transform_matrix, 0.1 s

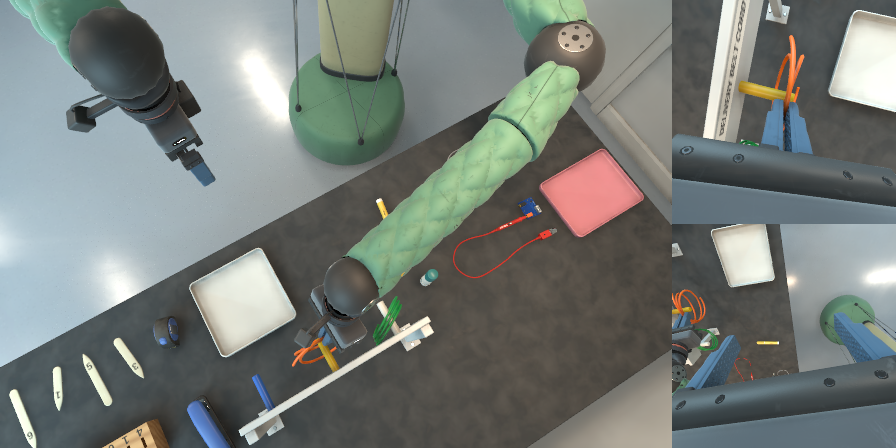R 864 -101 1307, -1 0 -100, -70 -71 0, 110. L 1078 147 1031, 35 -15 -93, -73 -67 -17, 5. Camera 1116 176 1896, -29 -6 -96, -19 98 0
right matrix: 0.711 -0.703 -0.007 0.864 -0.703 -0.711 0.005 -0.101 -0.008 0.002 -1.000 1.307; gripper: 0.110
left matrix: 0.592 -0.726 0.350 1.078 -0.731 -0.667 -0.146 0.147 0.339 -0.169 -0.925 1.031; gripper: 0.005

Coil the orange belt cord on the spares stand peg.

right matrix: 0.712 -0.702 -0.007 0.864 -0.702 -0.712 0.004 -0.101 -0.008 0.002 -1.000 1.308
left matrix: 0.592 -0.724 0.353 1.091 -0.730 -0.668 -0.144 0.162 0.340 -0.173 -0.924 1.026; gripper: 0.000
